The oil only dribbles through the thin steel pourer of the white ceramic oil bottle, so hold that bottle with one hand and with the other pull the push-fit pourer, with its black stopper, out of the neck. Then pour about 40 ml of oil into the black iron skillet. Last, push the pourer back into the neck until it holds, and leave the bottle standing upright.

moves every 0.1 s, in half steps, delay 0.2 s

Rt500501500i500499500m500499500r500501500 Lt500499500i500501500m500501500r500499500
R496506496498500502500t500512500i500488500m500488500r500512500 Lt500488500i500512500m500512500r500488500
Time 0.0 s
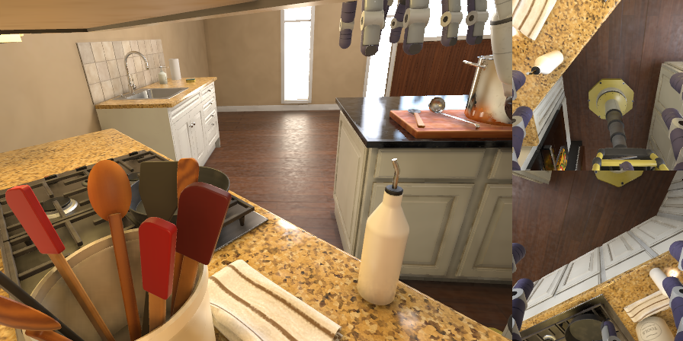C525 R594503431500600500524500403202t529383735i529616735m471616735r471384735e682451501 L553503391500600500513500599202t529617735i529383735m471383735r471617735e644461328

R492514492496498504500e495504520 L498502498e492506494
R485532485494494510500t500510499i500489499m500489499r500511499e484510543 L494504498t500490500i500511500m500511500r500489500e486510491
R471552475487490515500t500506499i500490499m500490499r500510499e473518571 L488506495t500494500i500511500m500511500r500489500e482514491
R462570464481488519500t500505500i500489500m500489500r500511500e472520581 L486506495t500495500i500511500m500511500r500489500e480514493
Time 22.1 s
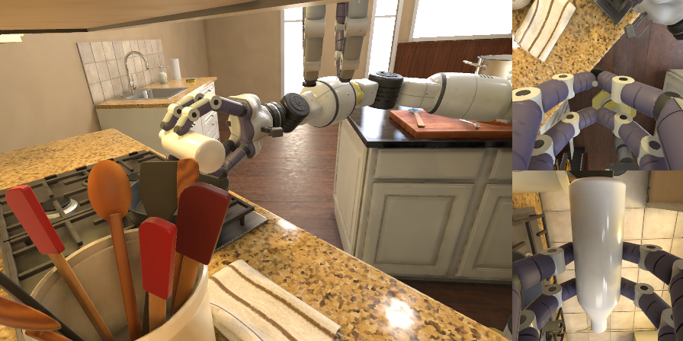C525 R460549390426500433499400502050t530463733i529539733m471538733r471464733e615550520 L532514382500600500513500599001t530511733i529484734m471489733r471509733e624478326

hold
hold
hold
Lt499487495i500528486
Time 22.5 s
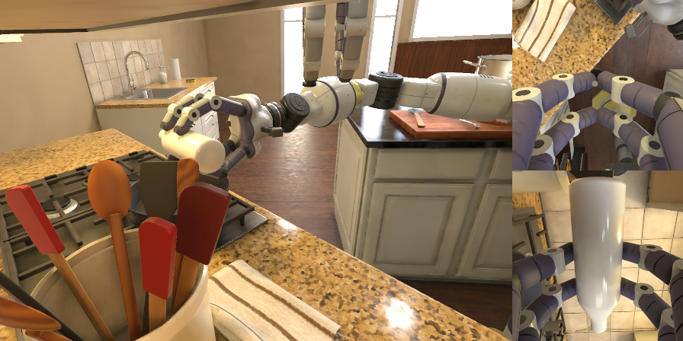C525 R460549390426500433499400502050t530463733i529539733m471538733r471464733e615550520 L532514382500600500513500599001t530511733i529484734m471489733r471509733e624478326

R500500500500500500500
R500504500506500504500
R502512498512500511500
R502518498519500517500
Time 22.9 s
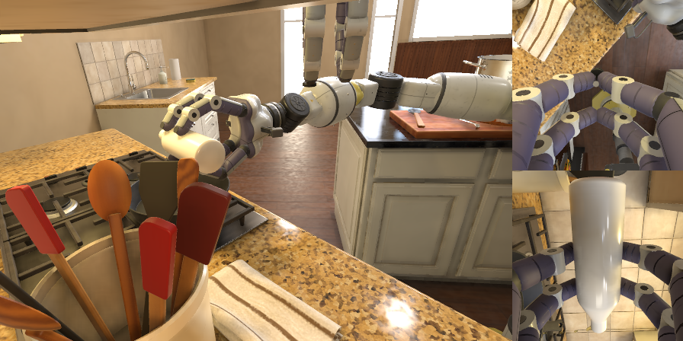C525 R460550390426500433500400500050t530463733i529539733m471538733r471464733e615550520 L532514382500600500513500599001t529511734i529485734m471489733r471509733e624478326

R504520500525500521500
R508506500527500523500
R514494499527500523500
R518480497527500523500
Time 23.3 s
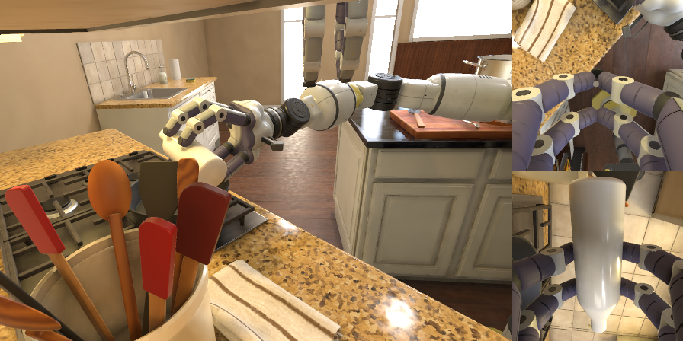C525 R461554390426501433514402483050t530463733i529539733m471538733r471464733e615551521 L532514382500600500513500599001t529511734i529485734m471489733r471509733e624478326

R520478497527500521500
R522472497527500521500e514420501
R522470497529500521500
R522468497529500521500
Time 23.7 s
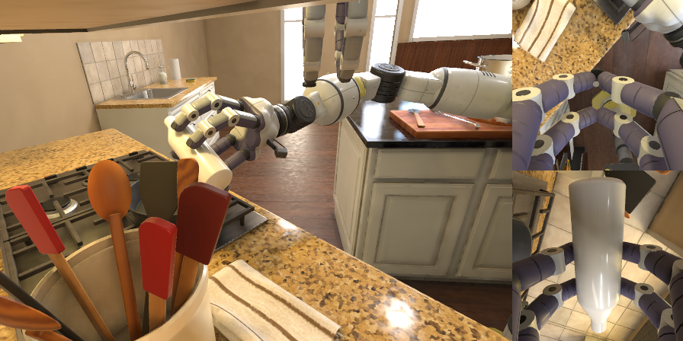C525 R465550389426500433531412465050t530463733i529539733m471538733r471464733e617540522 L532514382500600500513500599001t529511734i529485734m471489733r471509733e624478326

R524472497529500519500
R526474497529498521500
R528476495527498521500
R532482495525496523500
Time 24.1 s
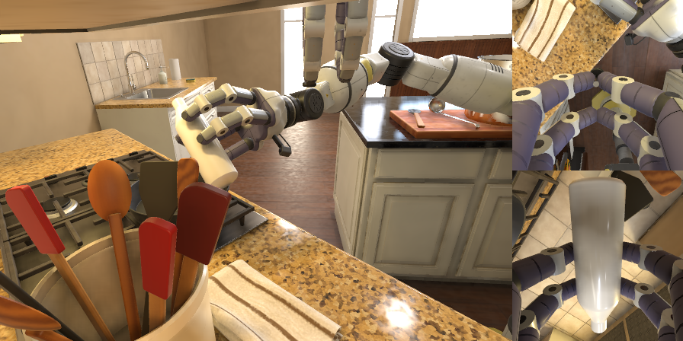C525 R471544389426501433547430447050t530463733i529539733m471538733r471464733e621525521 L532514382500600500513500599001t529511734i529485734m471489733r471509733e624478326

R538488494525494523500e518456505
R542498494525492523500
R546500492525490525500
R550508494523488523500
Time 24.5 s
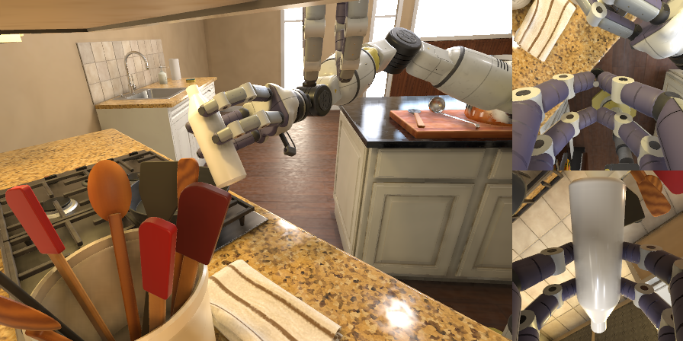C525 R478542388428501431559448438050t530463733i529539733m471538733r471464733e625515522 L532514382500600500513500599001t529511734i529485734m471489733r471509733e624479326

R554512494523486525500e506500536
R558514493523484525500e504504536
R561514489523484525500e506504536
R562518491521484523500e506506536
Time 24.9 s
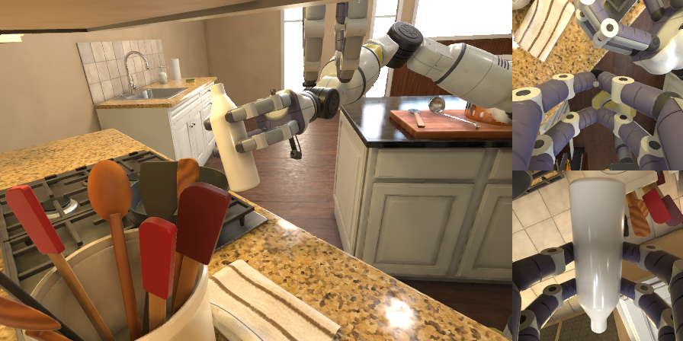C525 R489545386434500425571471436050t530463733i529539733m471538733r471464733e627513528 L532514382500600500513500599001t529511734i529485734m471489733r471509733e624478326

R567524489521482523500e506506536
R577532487519480521500e504510536
R585542486515478519500e504514536
R583550486506480510500e501522532
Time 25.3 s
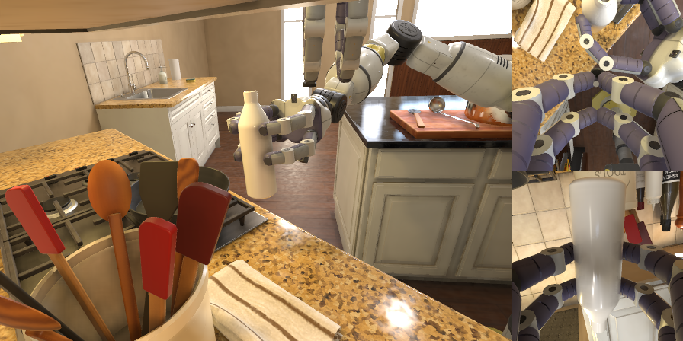C525 R503549384442502419581494442050t530463733i529539733m471538733r471464733e629512534 L532514382500600500513500599001t529511734i529485734m471489733r471509733e624478326

R575552485500482504500e497526528
R565546487496484502500e495526520
R550534490496486500500
R534522493498490500500
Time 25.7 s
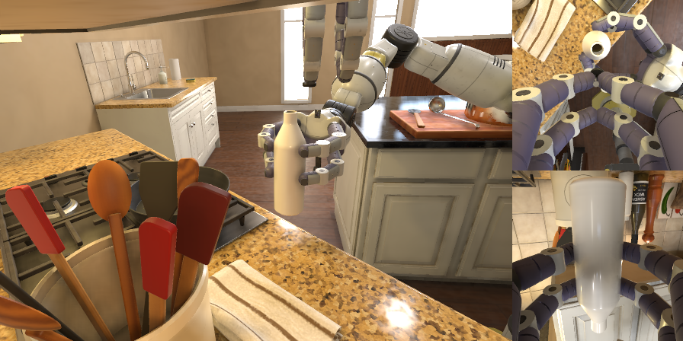C525 R518559381451501413587500451050t530463733i529539733m471538733r471464733e629516540 L532514382500600500513500599001t529511734i529485734m471489733r471509733e624478326

R518512495
R510504496
R504500498
hold
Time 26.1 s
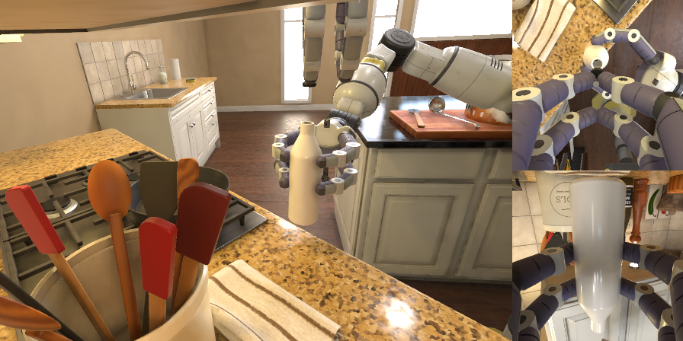C525 R523563380454500411589500454050t530463733i529539733m471538733r471464733e629518541 L532514382500600500513500599001t529511734i529485734m471489733r471509733e624479326

R500498500502498500500
hold
R500498500
hold
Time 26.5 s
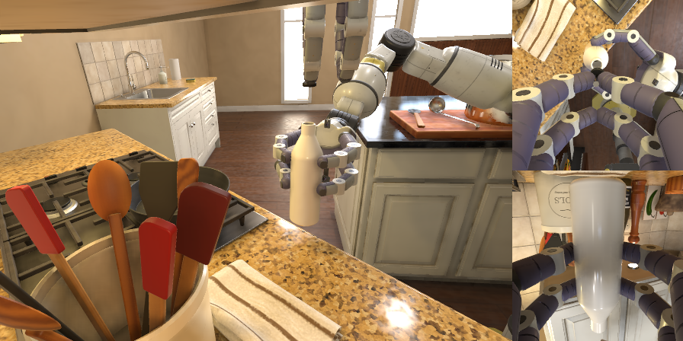C525 R523563380455500411589500455050t530463733i529539733m471538733r471464733e629518541 L532514382500600500513500599001t529511734i529485734m471489733r471509733e624479326

hold
hold
hold
hold
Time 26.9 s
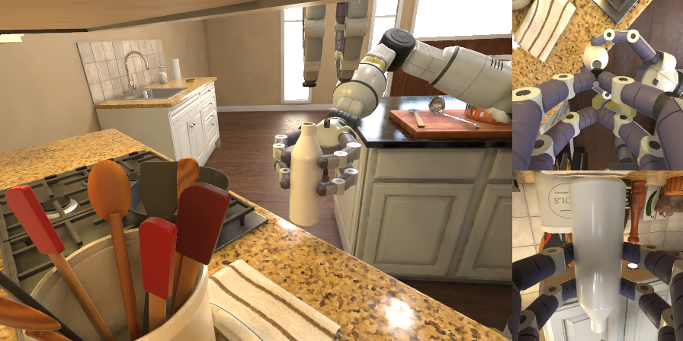C525 R523563380455500411589500455050t530463733i529539733m471538733r471464733e629518541 L532514382500600500513500599001t529511734i529485734m471489733r471509733e624479326

hold
hold
hold
hold
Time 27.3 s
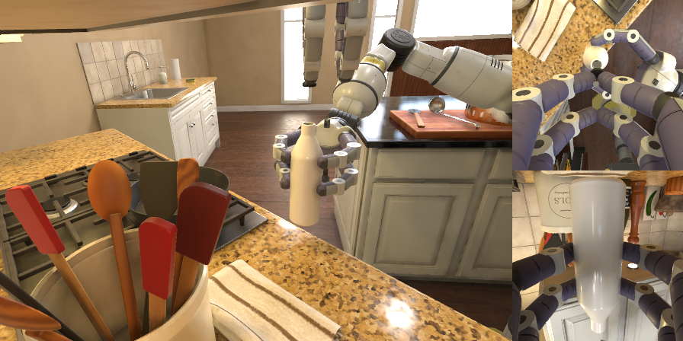C525 R523563380455500411589500455050t530463733i529539733m471538733r471464733e629518541 L532514382500600500513500599001t529511734i529485734m471489733r471509733e624479326

hold
hold
hold
hold
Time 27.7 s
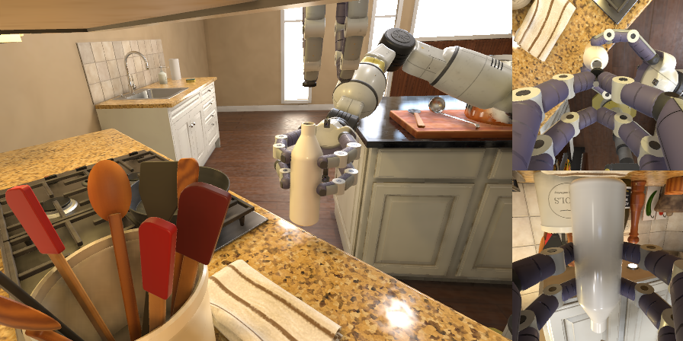C525 R523563380455500411589500455050t530463733i529539733m471538733r471464733e629518541 L532514382500600500513500599001t529511734i529485734m471489733r471509733e624479326

Lt501486494i499527486
hold
Li499527486
Li499527486
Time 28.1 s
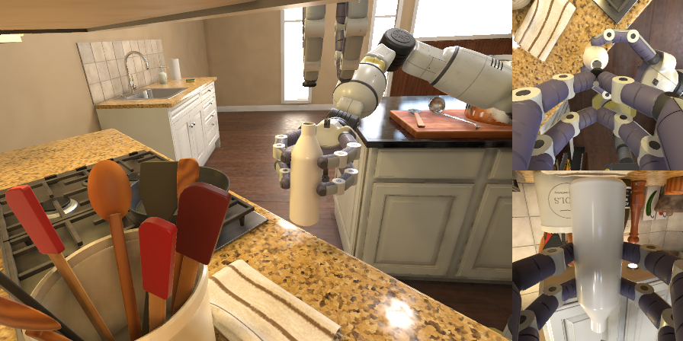C525 R523563380455500411589500455050t530463733i529539733m471538733r471464733e629518541 L532514382500600500513500599001t530511734i529485734m471489733r471509733e624479326

Li499527486
hold
hold
hold
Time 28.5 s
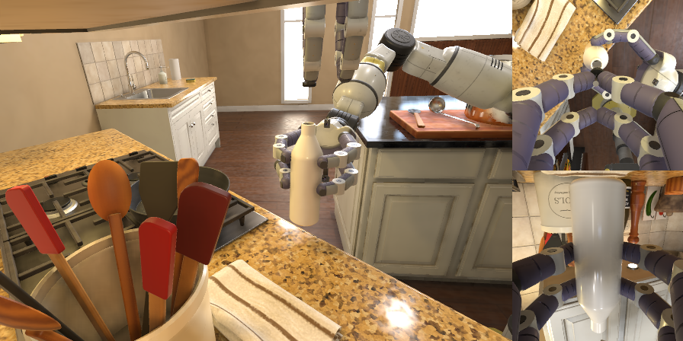C525 R523563380455500411589500455050t530463733i529539733m471538733r471464733e629518541 L532514382500600500513500599001t530511734i529485734m471489733r471509733e624479326

hold
hold
hold
hold
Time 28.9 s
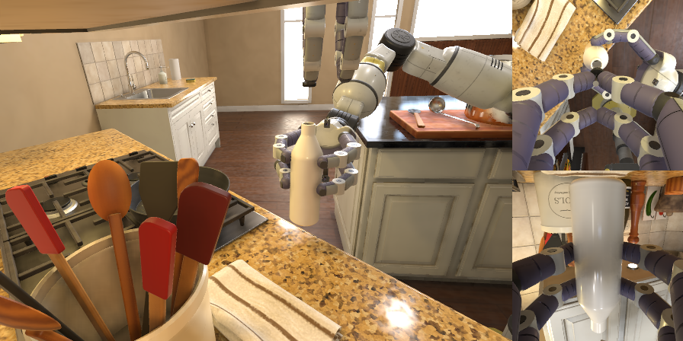C525 R523563380455500411589500455050t530463733i529539733m471538733r471464733e629518541 L532514382500600500513500599001t530511734i529485734m471489733r471509733e624479326

hold
hold
hold
hold
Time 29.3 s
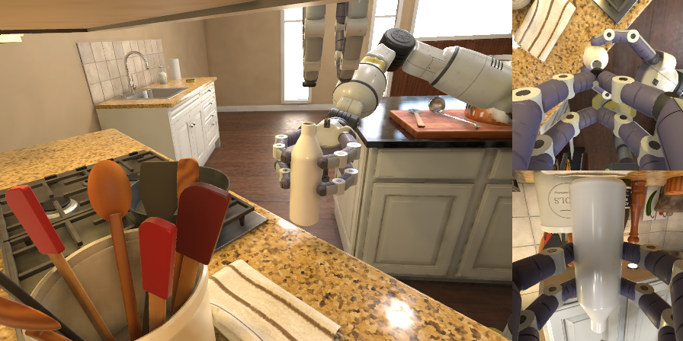C525 R523563380455500411589500455050t530463733i529539733m471538733r471464733e629518541 L532514382500600500513500599001t530511734i529485734m471489733r471509733e624479326

hold
hold
hold
hold
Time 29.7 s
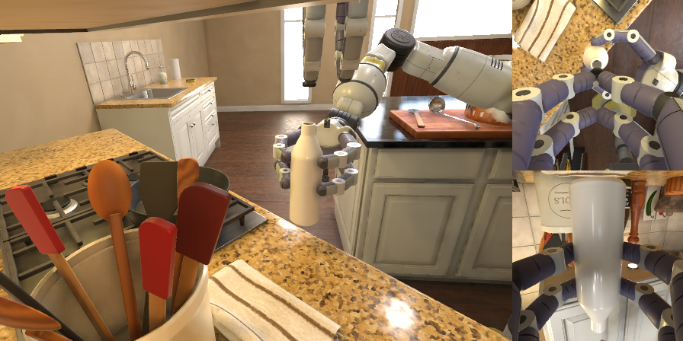C525 R523563380455500411589500455050t530463733i529539733m471538733r471464733e629518541 L532514382500600500513500599001t530511734i529485734m471489733r471509733e624479326

hold
hold
hold
hold
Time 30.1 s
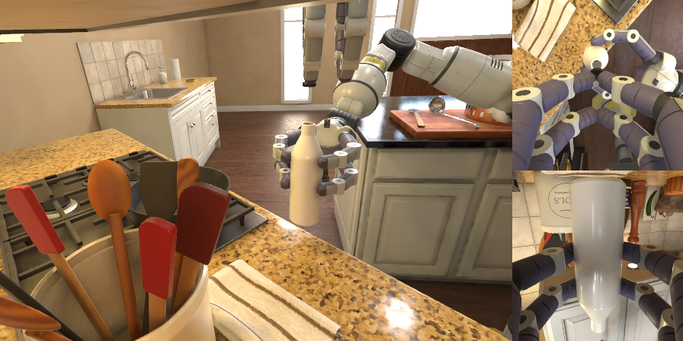C525 R523563380455500411589500455050t530463733i529539733m471538733r471464733e629518541 L532514382500600500513500599001t530511734i529485734m471489733r471509733e624479326

hold
hold
hold
hold
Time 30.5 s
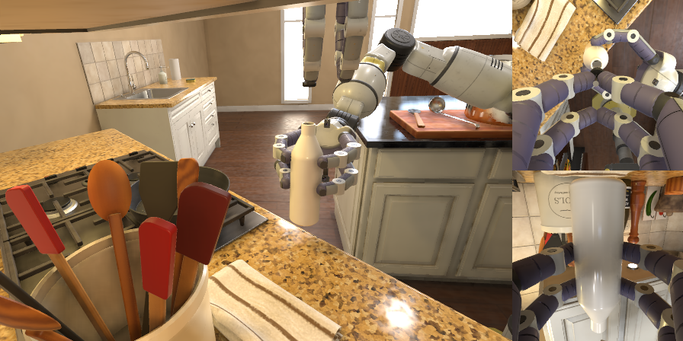C525 R523563380455500411589500455050t530463733i529539733m471538733r471464733e629518541 L532514382500600500513500599001t530511734i529485734m471489733r471509733e624479326

hold
hold
hold
hold
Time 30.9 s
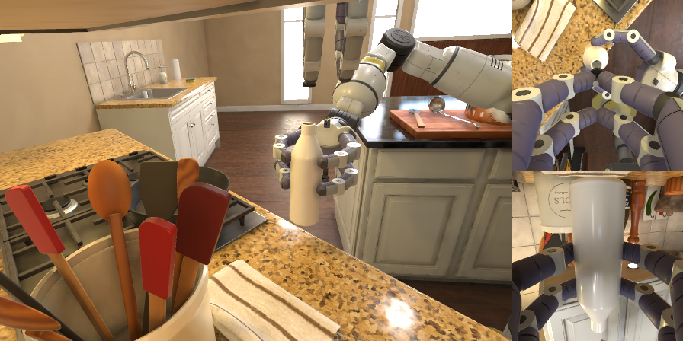C525 R523563380455500411589500455050t530463733i529539733m471538733r471464733e629518541 L532514382500600500513500599001t530511734i529485734m471489733r471509733e624479326

hold
hold
hold
hold
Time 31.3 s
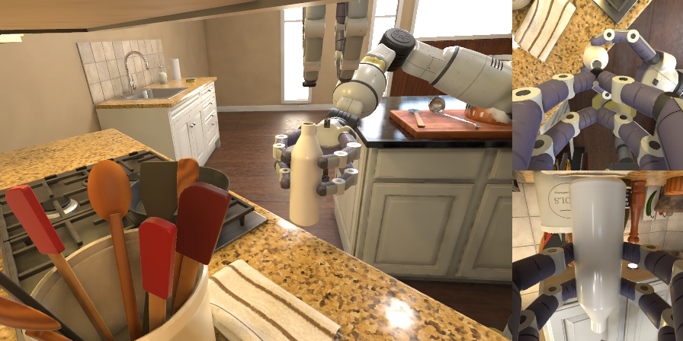C525 R523563380455500411589500455050t530463733i529539733m471538733r471464733e629518541 L532514382500600500513500599001t530511734i529485734m471489733r471509733e624479326

hold
hold
hold
hold
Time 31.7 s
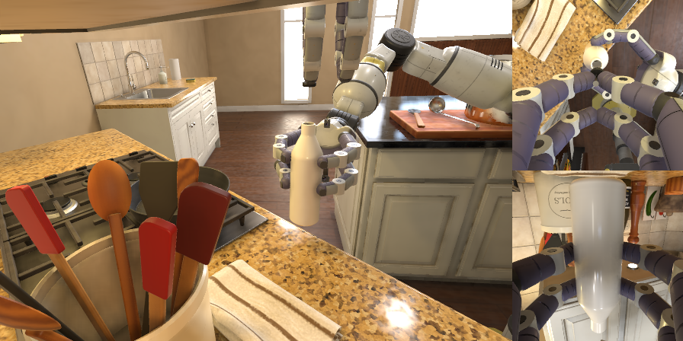C525 R523563380455500411589500455050t530463733i529539733m471538733r471464733e629518541 L532514382500600500513500599001t530511734i529485734m471489733r471509733e624479326

hold
hold
hold
hold
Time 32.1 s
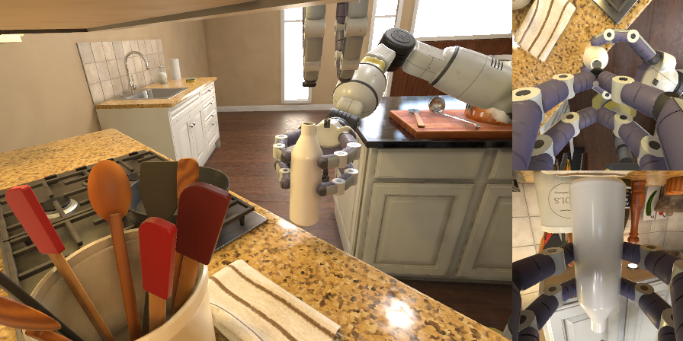C525 R523563380455500411589500455050t530463733i529539733m471538733r471464733e629518541 L532514382500600500513500599001t530511734i529485734m471489733r471509733e624479326

hold
hold
hold
hold
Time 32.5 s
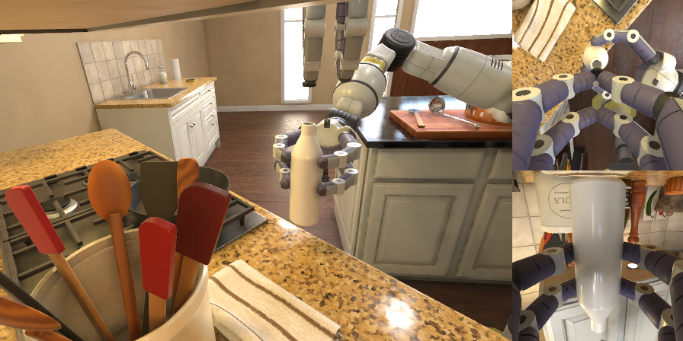C525 R523563380455500411589500455050t530463733i529539733m471538733r471464733e629518541 L532514382500600500513500599001t530511734i529485734m471489733r471509733e624479326

hold
hold
hold
hold
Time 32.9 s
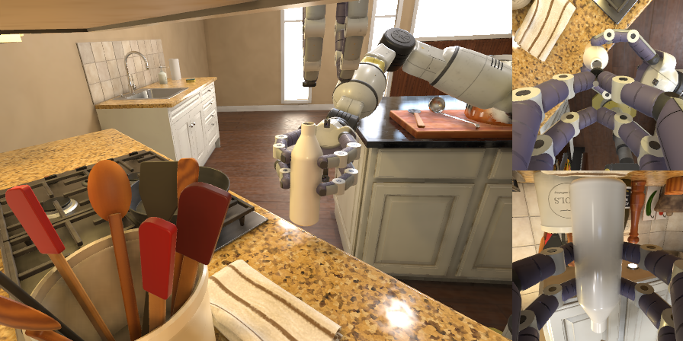C525 R523563380455500411589500455050t530463733i529539733m471538733r471464733e629518541 L532514382500600500513500599001t530511734i529485734m471489733r471509733e624479326

hold
hold
hold
hold
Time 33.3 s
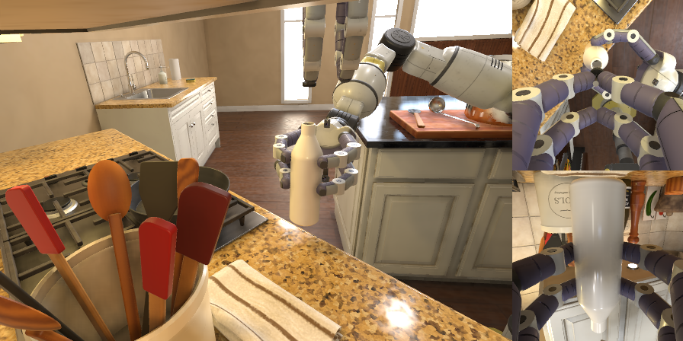C525 R523563380455500411589500455050t530463733i529539733m471538733r471464733e629518541 L532514382500600500513500599001t530511734i529485734m471489733r471509733e624479326

hold
hold
hold
hold
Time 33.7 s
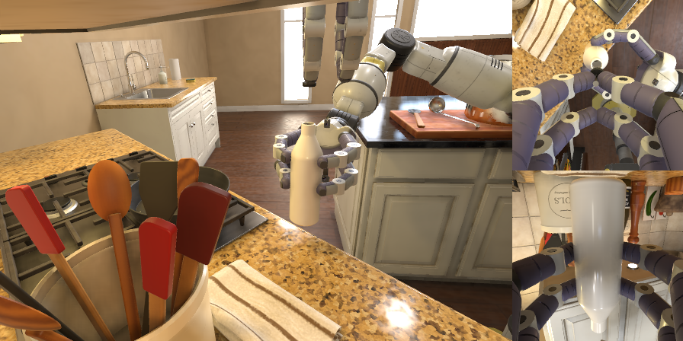C525 R523563380455500411589500455050t530463733i529539733m471538733r471464733e629518541 L532514382500600500513500599001t530511734i529485734m471489733r471509733e624479326

hold
hold
hold
hold
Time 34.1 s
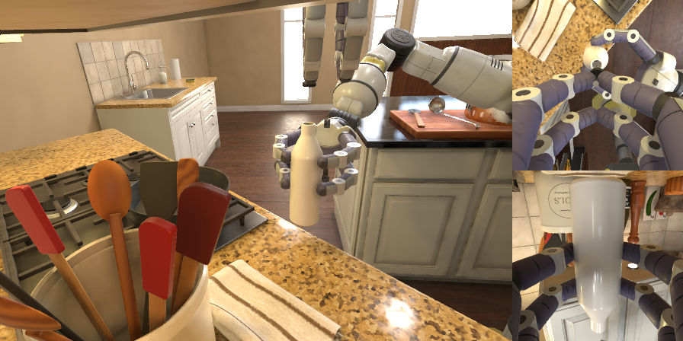C525 R523563380455500411589500455050t530463733i529539733m471538733r471464733e629518541 L532514382500600500513500599001t530511734i529485734m471489733r471509733e624479326

hold
hold
hold
hold
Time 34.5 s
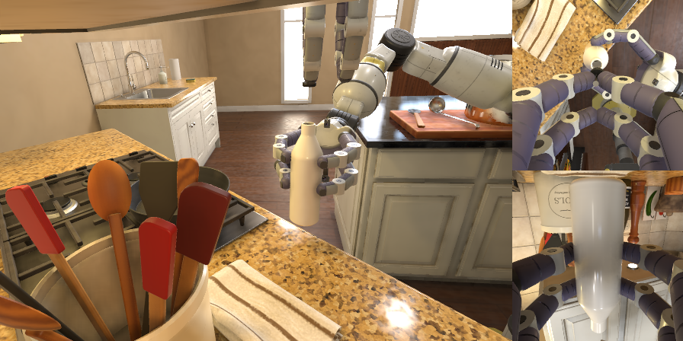C525 R523563380455500411589500455050t530463733i529539733m471538733r471464733e629518541 L532514382500600500513500599001t530511734i529485734m471489733r471509733e624479326

hold
hold
hold
hold
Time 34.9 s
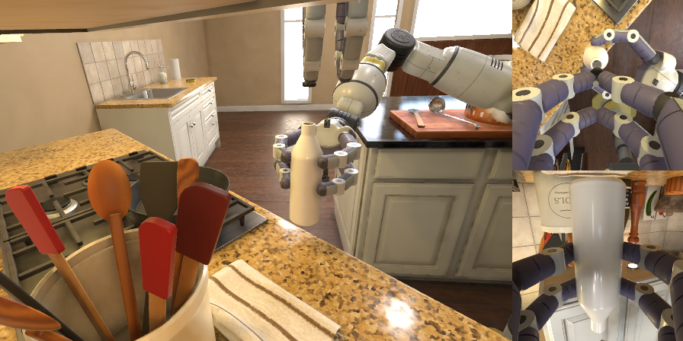C525 R523563380455500411589500455050t530463733i529539733m471538733r471464733e629518541 L532514382500600500513500599001t530511734i529485734m471489733r471509733e624479326

hold
hold
hold
Li501527486
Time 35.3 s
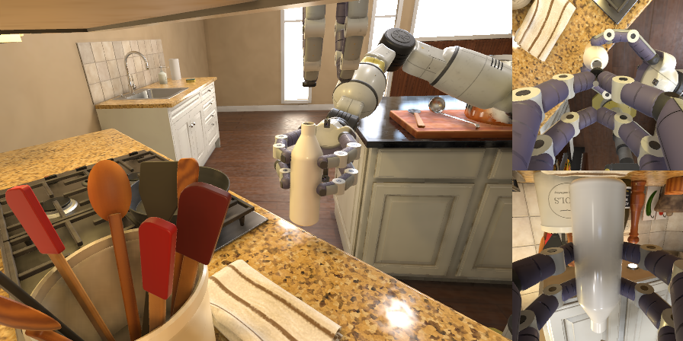C525 R523563380455500411589500455050t530463733i529539733m471538733r471464733e629518541 L532514382500600500513500599001t530511734i529485734m471489733r471509733e624479326

Lt499486493i501527486
Li501527486
Lt500486494i501527487
Li501527486
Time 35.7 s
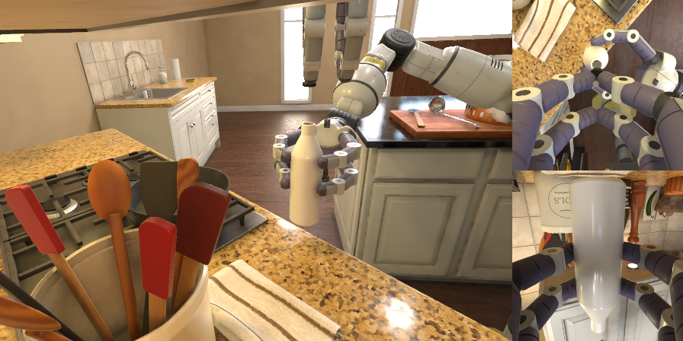C525 R523563380455500411589500455050t530463733i529539733m471538733r471464733e629518541 L532514382500600500513500599001t529511733i529485734m471489733r471509733e624479326

Li501527486
Li501527487
hold
Li501527487
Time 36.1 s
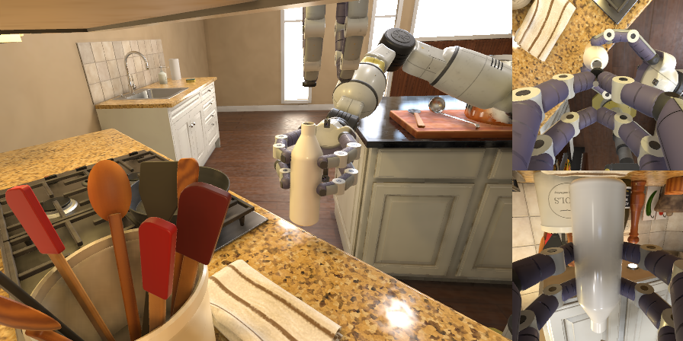C525 R523563380455500411589500455050t530463733i529539733m471538733r471464733e629518541 L532514382500600500513500599001t530511734i529485734m471489733r471509733e624479326

Li501527487
Li501527487
Li501527487
Li501527487
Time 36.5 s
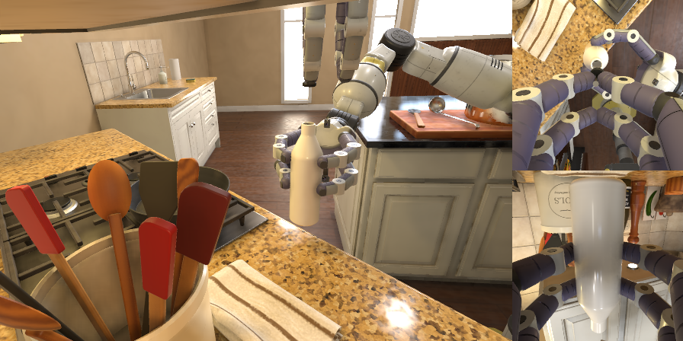C525 R523563380455500411589500455050t530463733i529539733m471538733r471464733e629518541 L532514382500600500513500599001t530511734i529485734m471489733r471509733e624479326

Li501527487
Li501527487
Li501527487
Li501527487
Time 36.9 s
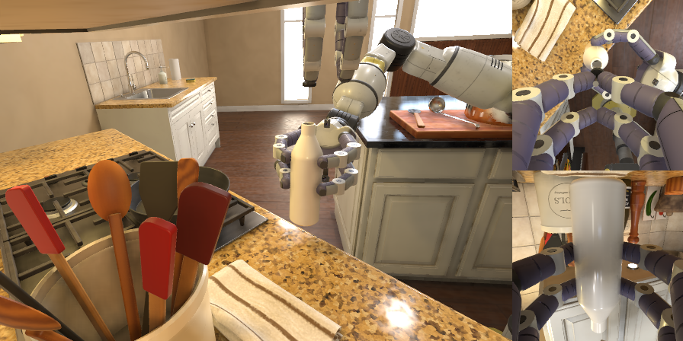C525 R523563380455500411589500455050t530463733i529539733m471538733r471464733e629518541 L532514382500600500513500599001t530511734i529485734m471489733r471509733e624479326

Li501527487
Li501527487
Li501527486
Li501527486
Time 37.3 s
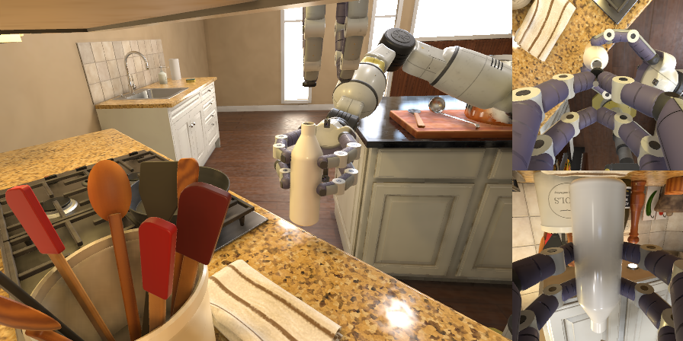C525 R523563380455500411589500455050t530463733i529539733m471538733r471464733e629518541 L532514382500600500513500599001t530511734i529485734m471489733r471509733e624479326

Li501527487
Li501527487
Li501527487
Li501527486
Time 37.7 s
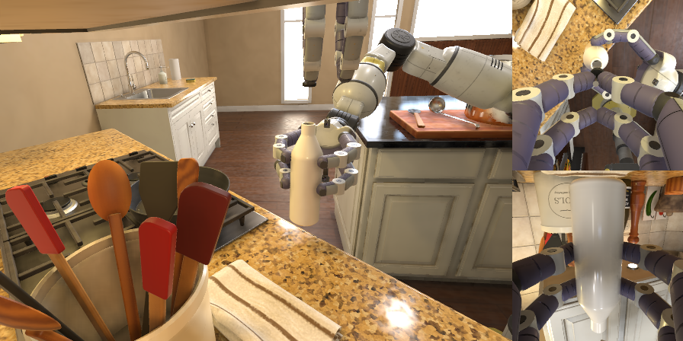C525 R523563380455500411589500455050t530463733i529539733m471538733r471464733e629518541 L532514382500600500513500599001t530511734i529485734m471489733r471509733e624479326

Li501527486
Li501527487
Li501527487
R496496500 Li501527487
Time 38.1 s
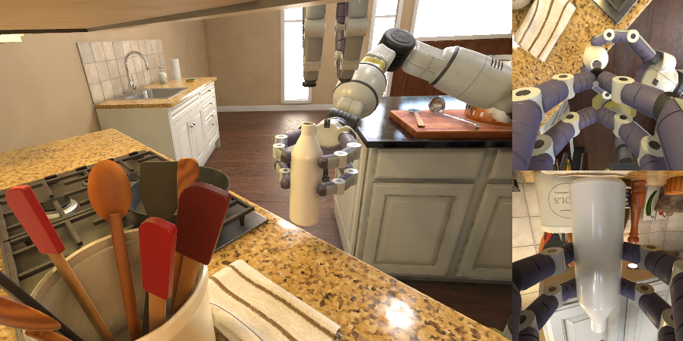C525 R523563380455500411589500455050t530463733i529539733m471538733r471464733e629518541 L532514382500600500513500599001t530511734i529485734m471489733r471509733e624479326

R488490501500502500500 Li501527486
R474478505500506500500 Li501527486
R456464508502510498500e503480486 Li501527487
R435450511502514496500e503472476 Li501527487
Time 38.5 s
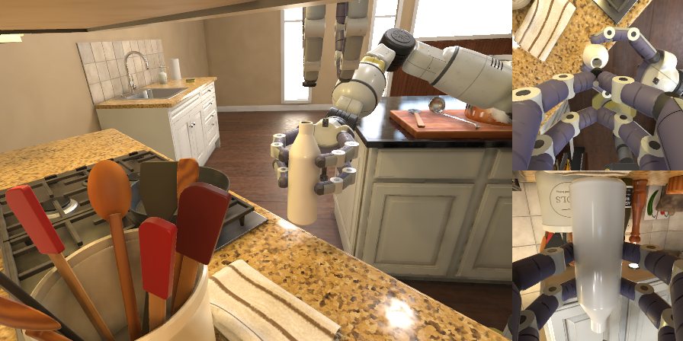C525 R521561381454500411589500454050t530463733i529539733m471538733r471464733e629518541 L532514382500600500513500599001t530511734i529485734m471489733r471509733e624479326

R419440512500516494500e501474470 Li501527487
R413444514495520488500e497484468 Li501527486
R413450516487520481500e493494470 Li501527486
R425464511481520477500e491502472 Li501527487
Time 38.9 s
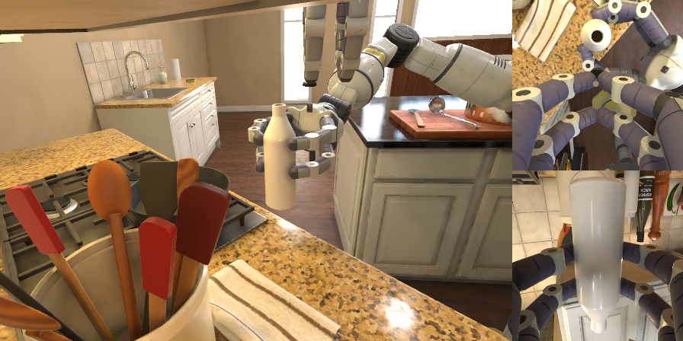C525 R505551383445502416583495445050t530463733i529539733m471538733r471464733e629514535 L532514382500600500513500599001t530511734i529485734m471489733r471509733e624478326

R429472511475520475500e489502468 Li501527487
R436480509475518473500e490500464 Li501527487
R440482507475518473500 Li501527486
R442482507475518473500 Li501527486
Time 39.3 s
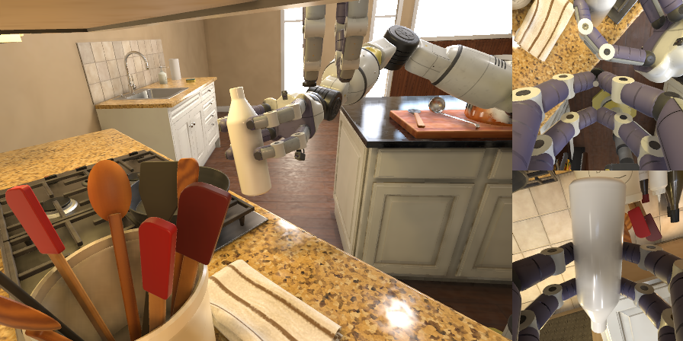C525 R490545386436501423574472438050t530463733i529539733m471538733r471464733e626516530 L532514382500600500513500599001t530511734i529485734m471489733r471509733e624478326

R446482508475516473500 Li501527487
R450488506475514473500 Li501527487
R456494506473512473500 Li501527487
R462498504471510475500e491512476 Li501527486
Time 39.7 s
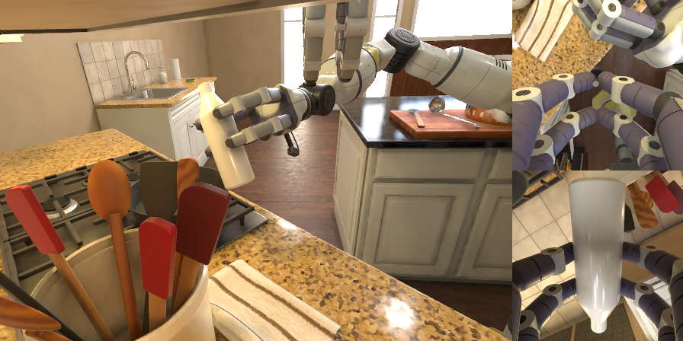C525 R478542387429502430560448439050t530463733i529539733m471538733r471464733e624518524 L532514382500600500513500599001t530511734i529485734m471489733r471509733e624478326

R466504505471508473500e489520481 Li501527486
R470506505471506475500e488530489 Li501527487
R476508505471504475500e486538497 Li501527487
R480512505471502475500e486546503 Li501527487
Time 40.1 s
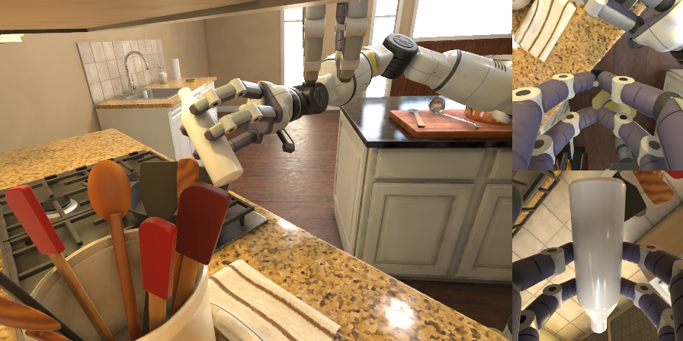C525 R471542388426502433545427448050t530463733i529539733m471538733r471464733e622524522 L532514382500600500513500599001t530511734i529485734m471489733r471509733e624478326

R480510503469500475500e486550503 Li501527486
R482512503469500477500e486556503 Li501527486
R482514505469502477500e484558501 Li501527487
R482514505471500477500e488556501 Li501527487
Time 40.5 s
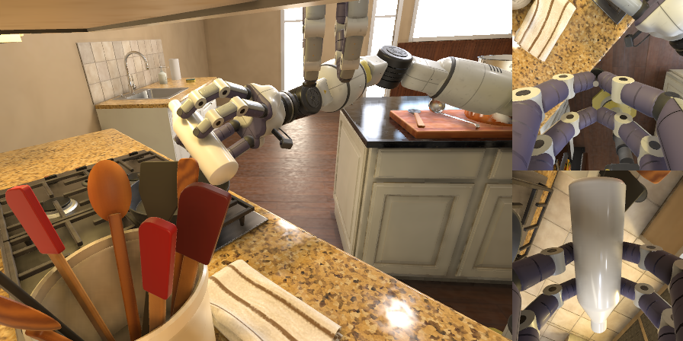C525 R466545389426502433527409468050t530463733i529539733m471538733r471464733e619533522 L532514382500600500513500599001t530511734i529485734m471489733r471509733e624478326

R484512503469500477500e488554497 Li501527486
R484510503471500477500 Li501527486
R486514501473500479500 Li501527487
R486506503477502483500 Li501527487
